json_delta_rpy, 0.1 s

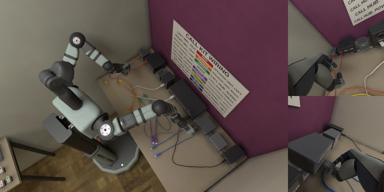R 486 -529 49, 46 -14 -88, -32 -95 -2, 8, tips 14 25 104, 13 53 105, 5 38 53, -9 36 47. L 483 82 204, 8 -19 -98, -94 -34 0, 10, tips 14 -23 91, 15 -55 92, 6 -37 62, -9 -34 55. Base. Camera 66 -592 1411, 26 34 -91, 66 -74 -9

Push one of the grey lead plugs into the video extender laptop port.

{"right": {"position": {"x": 0.9, "y": -1.0, "z": -0.8}, "rotation": {"roll": -0.2, "pitch": -0.2, "yaw": 1.0}, "grip": 0.00}}
